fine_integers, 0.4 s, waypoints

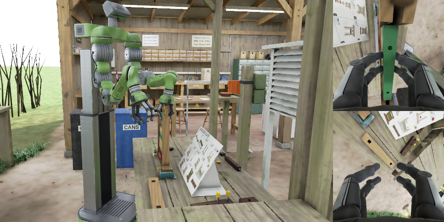R 510 -452 1079, 39 -10 -91, 90 -15 41, 36, tips 19 -26 146, 18 27 147, -18 27 147, -18 -27 147. L 471 -113 1026, -15 -5 -99, -84 -52 15, 18, tips 18 16 146, 18 -17 146, -18 -18 146, -18 16 146. Base. Camera 1106 -1625 1364, -37 91 -18, 92 38 1
51004,-45241,107883,21232,17927,3393,3644,1895,-2572,14624,1842,2671,14684,-1842,2701,14703,-1842,-2652,14664,47054,-11342,102583,26357,-14733,-1607,1754,1810,1631,14569,1842,-1723,14573,-1842,-1775,14569,-1842,1605,14560,0,0,0

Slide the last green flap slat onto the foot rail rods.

51036,-45279,107846,21238,17934,3379,3590,1896,-2516,14618,1842,2626,14676,-1842,2627,14695,-1842,-2663,14661,46961,-11197,100397,26208,-14690,-1308,341,1848,162,14047,1842,933,13276,-1842,491,13469,-1842,-250,13952,-3,-7,1
